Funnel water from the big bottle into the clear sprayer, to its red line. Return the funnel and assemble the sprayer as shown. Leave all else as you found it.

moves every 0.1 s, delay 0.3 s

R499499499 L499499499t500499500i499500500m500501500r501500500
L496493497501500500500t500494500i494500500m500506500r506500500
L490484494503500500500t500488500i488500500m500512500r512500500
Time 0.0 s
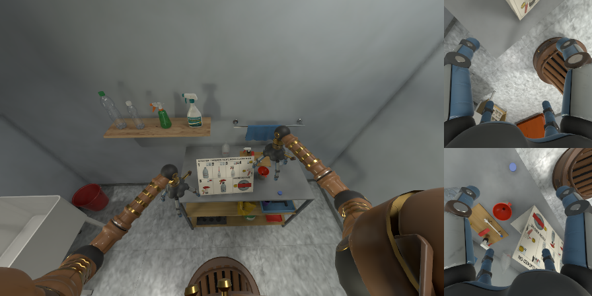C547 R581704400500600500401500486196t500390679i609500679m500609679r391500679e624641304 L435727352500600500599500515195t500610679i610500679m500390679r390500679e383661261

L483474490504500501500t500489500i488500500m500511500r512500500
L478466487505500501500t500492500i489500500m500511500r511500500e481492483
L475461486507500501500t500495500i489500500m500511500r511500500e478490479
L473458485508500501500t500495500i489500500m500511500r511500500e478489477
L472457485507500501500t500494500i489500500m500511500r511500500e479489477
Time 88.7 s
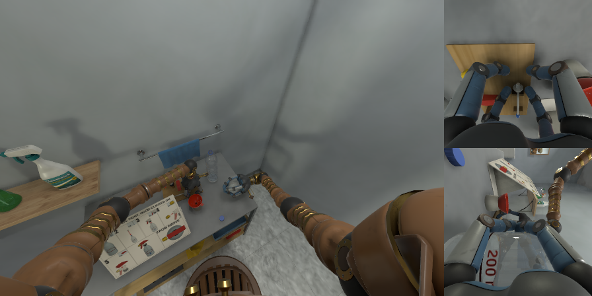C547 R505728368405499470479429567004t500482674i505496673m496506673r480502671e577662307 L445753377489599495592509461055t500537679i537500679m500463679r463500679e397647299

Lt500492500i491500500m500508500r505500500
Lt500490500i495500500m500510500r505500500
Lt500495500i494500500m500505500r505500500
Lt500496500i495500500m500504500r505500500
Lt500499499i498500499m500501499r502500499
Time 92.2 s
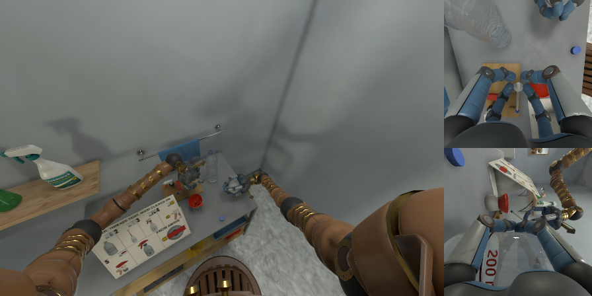C547 R505727368405499470479429567004t500482674i505496673m496506673r480502671e577662308 L460713374529594517590480461025t500521676i520500674m503477676r474503676e378649279

L529467500507500483500
L529467500508499483500
L530467501508499482500e514515484
L531468501508500482500e515513488
L531469500508501483500e518514489
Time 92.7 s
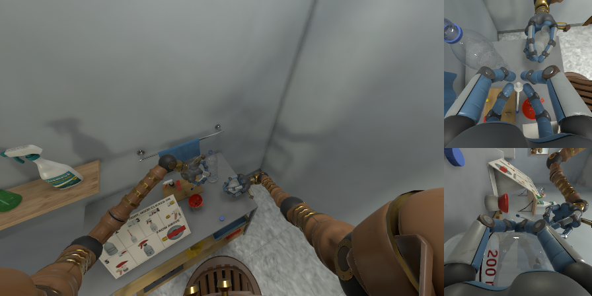C547 R505727368405499470479429567004t500482674i505496673m496506673r480502671e577662308 L475696374554580528581461457025t500521676i520500674m503477676r474503676e381657268

L532469500507501482500e521515489
L533470499507500482500e523514490
L534471498507500483500
L535473497507500483500
L535475495507501483500
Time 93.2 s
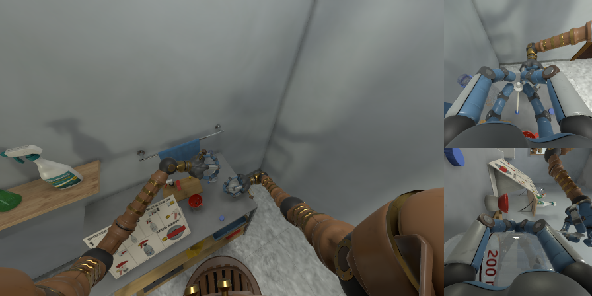C547 R505727368405499470479429567004t500482674i505496673m496506673r480502671e577662308 L494676376577551538563441450025t500521676i520500674m503477676r474503676e390665261

L532479493506501485500
L529484492505500487500e523510492
L522488492503500490500e518507494
L515492494502500494500e513505496
L508496496
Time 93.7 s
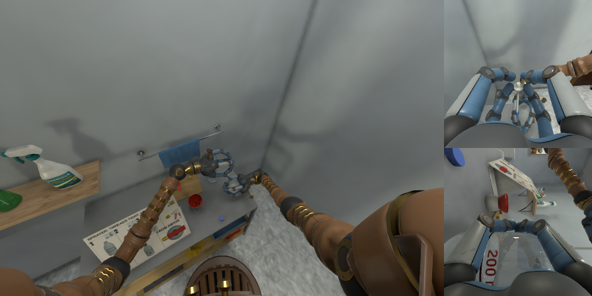C547 R505728368405499470479429567004t500482674i505496673m496506673r480502671e577662308 L513662374588522542544432441025t500521676i520500674m503477676r474503676e404672255

L502498497501500499500
hold
hold
hold
hold
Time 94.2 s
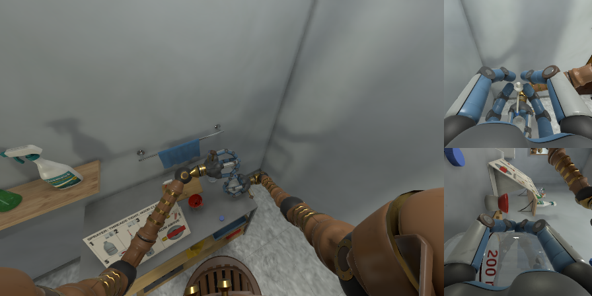C547 R505727368405499470479429567004t500482674i505496673m496506673r480502671e577662308 L519659372590513542539430439025t500521676i520500674m503477676r474503676e410675252

hold
L499500498
hold
hold
hold
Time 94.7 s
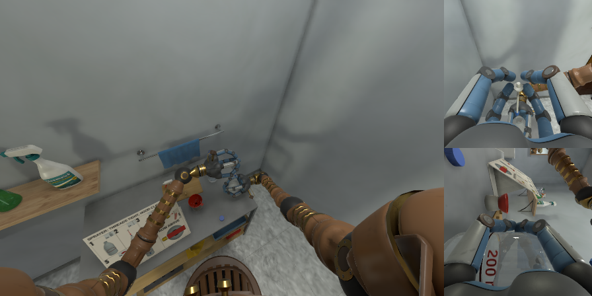C547 R505727368405499470480429567004t500482674i505496673m496506673r480502671e577662308 L519659372590513542539430439025t500521676i520500674m503477676r474503676e410675252

L500501498499500501500
L501503498497500502500
L502504498497500502500
L502505498498500502500
L501507498
